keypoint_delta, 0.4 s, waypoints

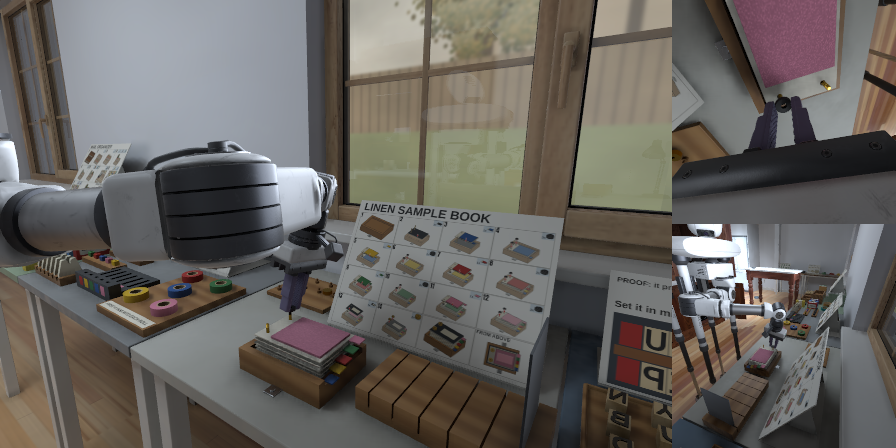R -89 293 643, -24 97 -5, -57 -18 -80, 19. Base. Camera 392, 0 21 98, 100 1 0

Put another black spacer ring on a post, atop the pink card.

R499515500497499497502500504
